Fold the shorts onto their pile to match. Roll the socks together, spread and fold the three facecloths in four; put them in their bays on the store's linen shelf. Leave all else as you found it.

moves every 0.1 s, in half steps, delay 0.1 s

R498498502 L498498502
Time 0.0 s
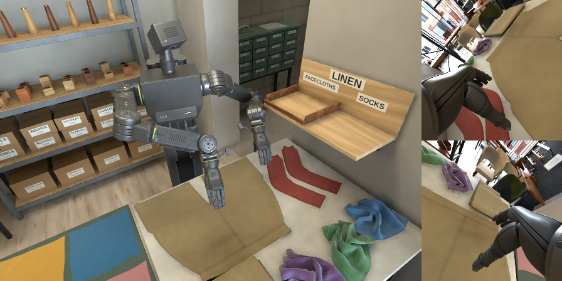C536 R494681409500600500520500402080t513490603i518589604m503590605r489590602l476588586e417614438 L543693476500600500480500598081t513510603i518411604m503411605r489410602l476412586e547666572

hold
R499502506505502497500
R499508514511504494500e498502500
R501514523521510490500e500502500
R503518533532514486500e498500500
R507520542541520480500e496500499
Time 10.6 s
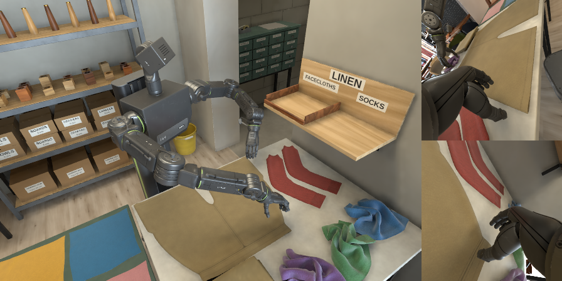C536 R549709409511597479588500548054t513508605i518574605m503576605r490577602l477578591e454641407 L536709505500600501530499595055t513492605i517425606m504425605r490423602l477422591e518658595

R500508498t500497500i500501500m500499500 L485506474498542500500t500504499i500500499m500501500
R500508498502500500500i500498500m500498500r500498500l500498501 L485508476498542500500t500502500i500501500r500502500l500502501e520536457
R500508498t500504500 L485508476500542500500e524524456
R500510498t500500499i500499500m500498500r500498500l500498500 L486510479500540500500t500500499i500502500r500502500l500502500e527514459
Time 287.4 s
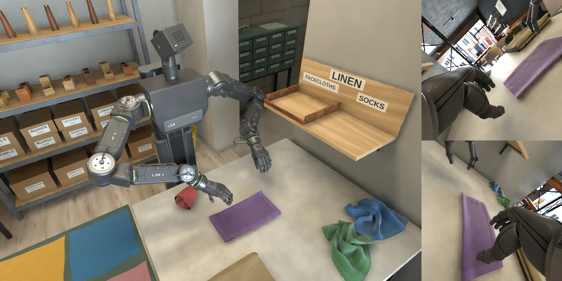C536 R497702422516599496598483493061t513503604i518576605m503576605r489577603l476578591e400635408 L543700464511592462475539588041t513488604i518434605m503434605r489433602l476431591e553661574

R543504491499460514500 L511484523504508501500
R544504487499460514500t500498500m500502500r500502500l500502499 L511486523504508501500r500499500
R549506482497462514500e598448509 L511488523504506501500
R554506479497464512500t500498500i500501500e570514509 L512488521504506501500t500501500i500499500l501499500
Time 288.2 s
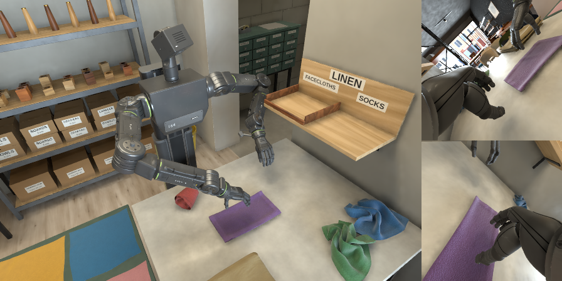C536 R513705417502600499593498536067t512499604i518579605m503579605r489579602l477579590e426630410 L547696470507594466481535592044t513489604i518433605m503433605r489432602l477430591e560643577

R519508498500484502500 L502498509e504484501
R508502500 Le502492498
R500500500500496500500
L498498502
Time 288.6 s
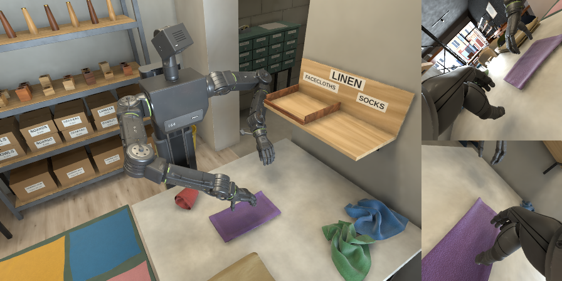C536 R517706417500600500590500544068t512499604i517580605m503579605r489580602l477580590e429634411 L548696472506594466482534592044t513489604i518433605m503433605r489432602l477430591e560642578

hold
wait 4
R496500501
hold
hold
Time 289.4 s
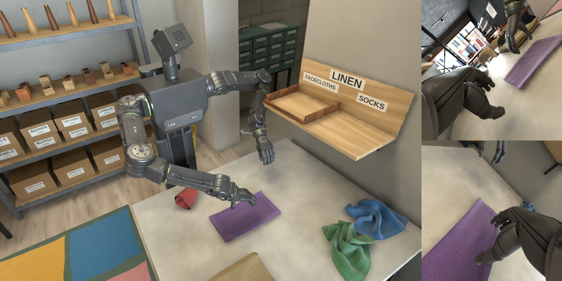C536 R517706417500600500589500545068t512499604i517580605m503579605r489580602l477580590e429634411 L548696472507594467482534592044t513489604i518433605m503433605r489432602l477430591e560641578

R500504502 L491502496500498500500
R503508503 L485508486498496500500
R509516506500498498500 L476516478498492500500
R511522506500496498500 L471524471496488499500
R511528506 L471528471496488499500
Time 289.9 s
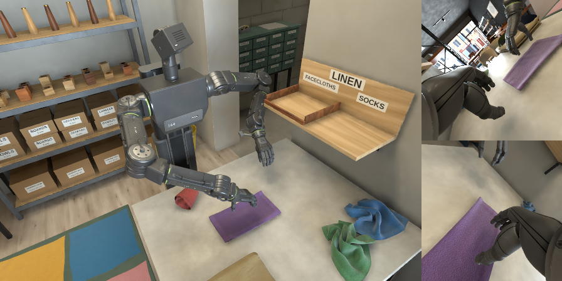C536 R518708417500600500589500545068t512499604i517580605m503579605r489580602l477580590e430636412 L546698469508594466480535592044t513489604i518433605m503433605r489432602l477430591e559649576

R509530506498496500500 L471532471496488499500
R507532506 L477534476498488500500e463582480
R503534505 L484538480500486500500e463574480
R502538502500498500500 L489542483502486500500e463566482
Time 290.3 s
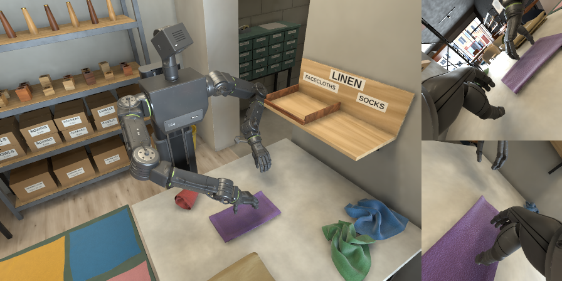C536 R519713418500600500588500547068t512499604i517580605m503579605r489580602l477580590e433640414 L543704465510593465473536589044t513489604i518433605m503433605r489432602l477430591e552663573

R500540502 L491544486504486501500e463560482
R500536502 L493540492504488501500e469546485
R498528502 L495532495502490500500e476534489
R498518502 L496520499
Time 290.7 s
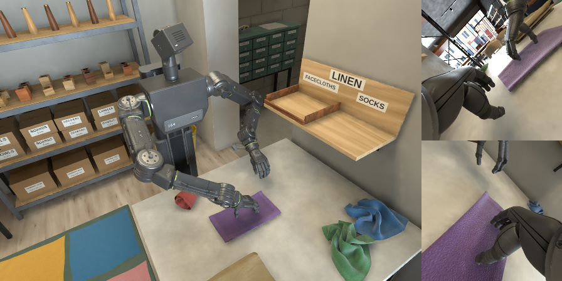C536 R520719418500600500588500548068t512499604i517580605m503579605r489580602l477580590e434645416 L542710463512594468467535588044t513489604i518433605m503433605r489432602l477430591e547671570

hold
hold
hold
hold
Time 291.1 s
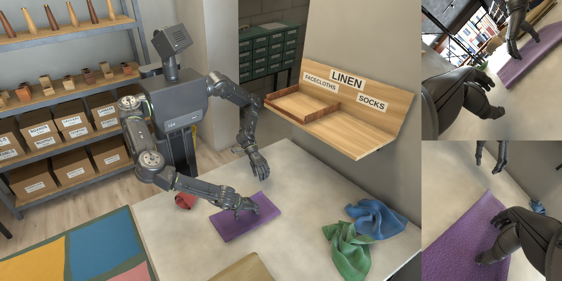C536 R520721418500600500588500548068t512499604i517580605m503579605r489580602l477580590e435646416 L541712463513594468465534587044t513489604i518433605m503433605r489432602l477430591e546672570

hold
R498502500
R498504500
R498506502
R498508502
R498508502
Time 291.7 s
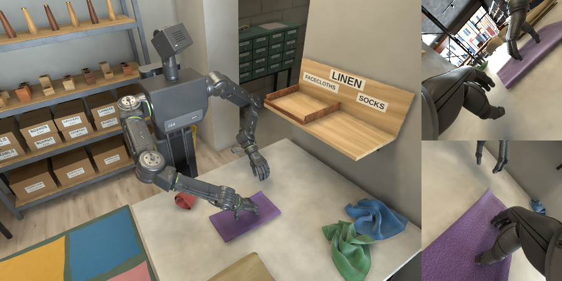C536 R520722418500600500588500548068t513499604i517580605m503579605r489580602l477580590e435646417 L541712463513594468465534587044t513489604i518433605m503433605r489432602l477430591e546672570

R498508502
Ri501499500m501501500
hold
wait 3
Rt500503500i500498500m500499500r500495500l500496501
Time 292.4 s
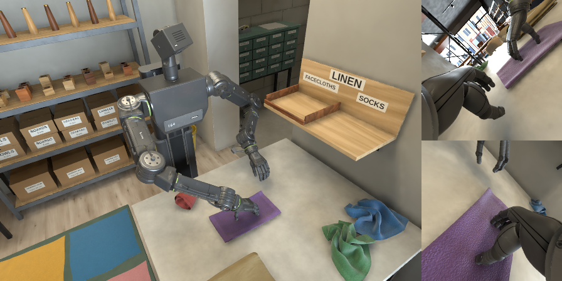C536 R520723418500600500588500547068t513499604i518580605m503579605r489580602l477580590e435647417 L541712463513594468465535587044t513489604i518433605m503433605r489432602l477430591e546672570

Rt500510501i500495501m500497501r500494500l500495502
Rt500517501i500491501m500495501
Rt501519500i500490501m500494500r500496500l500497501
hold
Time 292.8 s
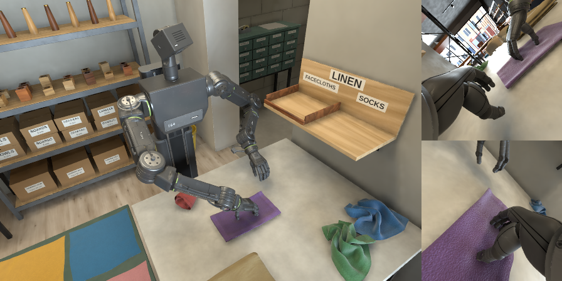C536 R520723418500600500588500548053t512509605i518575606m503575605r489574602l477575592e435647417 L541712463513594468465535587044t513489604i518433605m503433605r489432602l477430591e546672570

Rt501512498i500492499m500495499r500496500l500496500
Rt501510498i500490499m500493500r500493500l500494500
Rt500505499i500492499m500493500r500492500l500493500
Rt500502500
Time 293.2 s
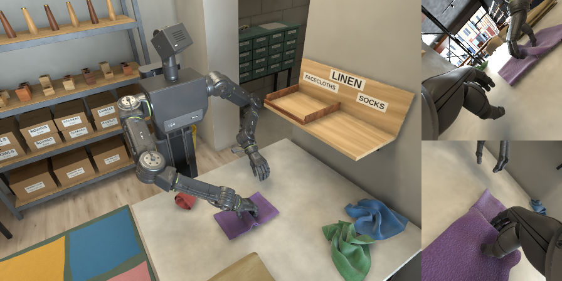C536 R520723418500600500588500548035t513520603i518567605m503568605r489567602l477568592e435647417 L541712463513594468465535587044t513489604i518433605m503433605r489432602l477430591e546672570

Rt500496501i500499500m500499501r500499501l499500500
Rt500491501i500502500m500502501r500503500l500504500
Rt500490501r500504500
Rt500490500i500503500m500503500l500503500
Rt500491500i500503500
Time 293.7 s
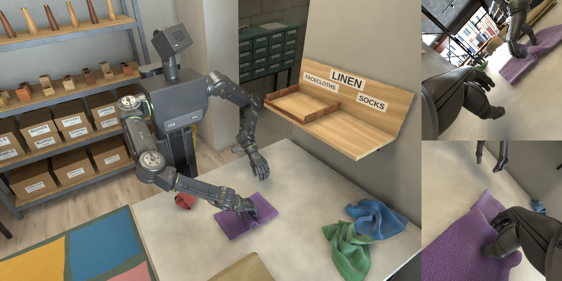C536 R520723418500600500588500548040t513514604i518567605m503567605r489568602l477570592e435647417 L541712463513594468465535587044t513489604i518433605m503433605r489432602l477430591e546672570

Rt500492500i500503500m500503500
Rm500503501
Rt500503500i500499500m500500501r500495500l500495500
Rt500512499i500495500m500498500r500494500l500493500
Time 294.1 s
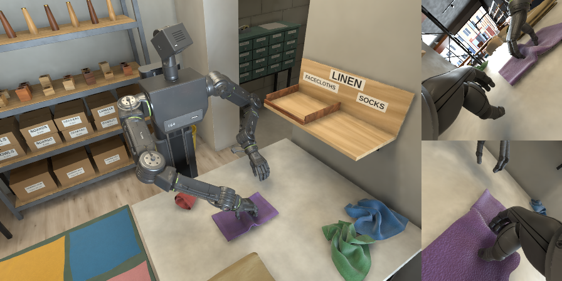C536 R520723418500600500588500548048t513508604i518569605m503569605r489569602l477571592e435647417 L541712463513594468465535587044t513489604i518433605m503433605r489432602l477430591e546672570

Rt501518498i500491500m500496500
Rt501518497i500491499
Rt501514498i500491499m500495500r500496500l500497500
Ri500492499m500495500r500495500l500496500
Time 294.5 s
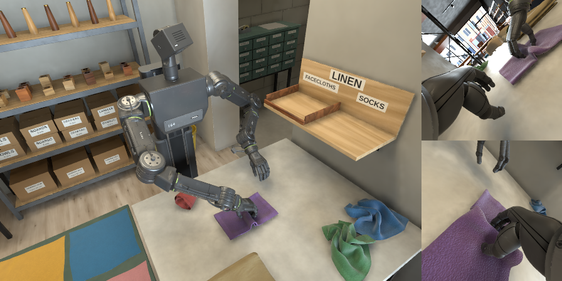C536 R520723418500600500588500548027t513524602i518563605m503565605r489563602l476564592e435647417 L541712463513594468465535587044t513489604i518433605m503433605r489432602l477430591e546672570

R496504499t501507499i500492499m500495500r500495500l500495500
R496506499t500504500m500496500r500495500l500496500
Rt500506499i500493499m500496500r500496500l500496500
Rt500505499r500496500l501497500
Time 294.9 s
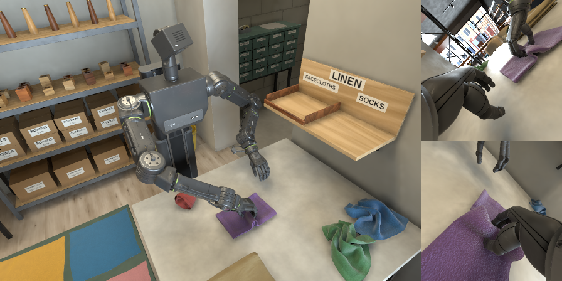C536 R520723418500600500588500548017t514529602i518558604m503560604r489558602l476559592e435647417 L541712463513594468465535587044t513489604i518433605m503433605r489432602l477430591e546672570

R496504501t500507498i499493499m500496500r500497500l501497500
Rt500508498i499493499m500496500r500497500l500497500
Ri500493499
R496506499t501509497i500493498m500496499r500497500l500498500
Rt501510497i500492498m500496499l500498500
Rm500496499
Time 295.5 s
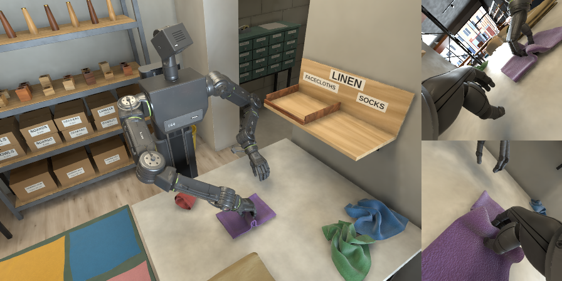C536 R520723418500600500588500548012t514530603i518555604m503555604r489552602l477553592e435647417 L541712463513594468465535587044t513489604i518433605m503433605r489432602l477430591e546672570

R496504501
Rr500498500l500499500
Ri500492498
hold
hold
Ri499492498
hold
Rt501510496l500499500
Rm500497499
hold
Rm500497500
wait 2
R498490500500500498500i500492498
R496472499503500497500
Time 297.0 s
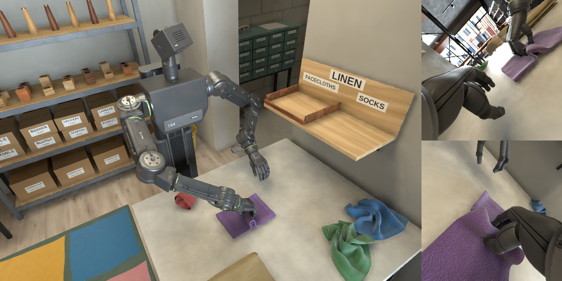C536 R520723418501600500588500548011t513530603i517554605m503554605r489551602l477551592e435647417 L541712463513594468465535587044t513489604i518433605m503433605r489432602l477430591e546672570

R496448499504500493500r500499500
R496430499504500491500t501511496m501497499r500498500
R496418499506502489500i500493498
R495412497507504485500e464460478
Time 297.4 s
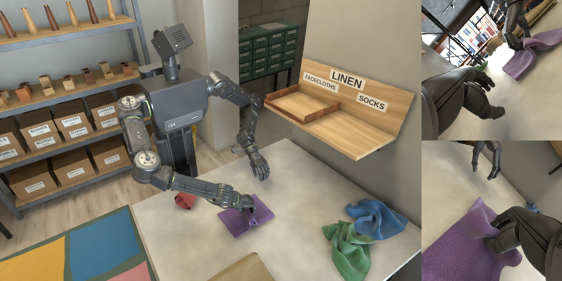C536 R520713418505600502588495547009t513531603i518553605m504554605r489550603l477551592e431643414 L541712462513594468465534587044t513489604i518433605m503433605r489432602l477430591e546672570

R490408492510506482500m500497499l500499500
R485404486511508478500
R480406481511508476500
R477414476511510476500
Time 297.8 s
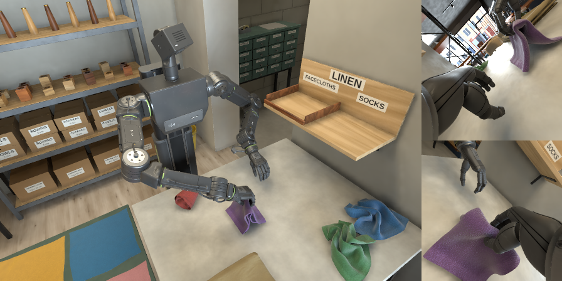C536 R519700417514599506588484544009t513531602i518553605m504554605r489549603l477551592e425638411 L541712463513594468465534587044t513489604i518433605m503433605r489432602l477430591e546672570

R475428472511512476500t501510497
R472442469511514478500
R467458462509518479500t501510497i499492498
R461468455506524483500m500496499e437498496
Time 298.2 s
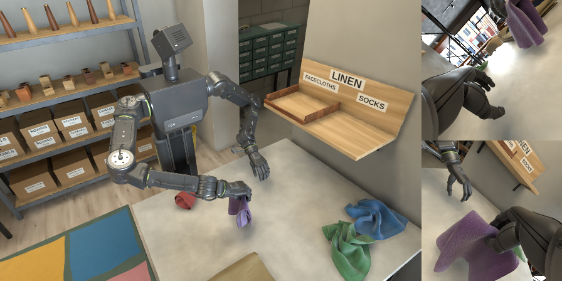C536 R515688412529595511588469535009t513532603i518553605m504554605r489549603l477550592e412638409 L541712463513594468465534587044t513489604i518433605m503433605r489432602l477430591e546672570

R453476445505528485500t501510497e435496498
R447478435503530486500i499491497r500498500l500499500
R442484430503530486500t502511496m500495498
R440486428503530486500
